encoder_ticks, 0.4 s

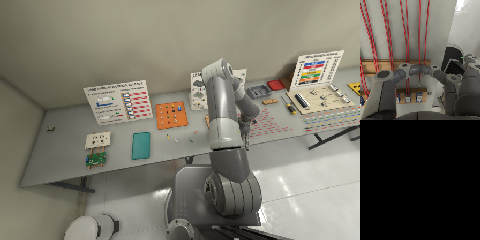R joints -6 73 -42 105 60 45 78, 466 -246 33, -10 -3 -99, -98 -19 10, 0, tips 0 -10 159, 30 111 168, 0 7 162, -30 109 169. Torso joints 912. Base. Camera 8 157 986, 53 0 -85, 1 -100 0
1974,2873,1574,3244,2730,2563,2932,0,0,-10,159,30,111,168,0,7,162,-30,109,169,912,0,0,2048

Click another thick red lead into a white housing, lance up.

1953,2851,1595,3292,2782,2524,2912,0,0,7,147,30,98,175,0,-20,141,-30,97,175,912,0,0,2048
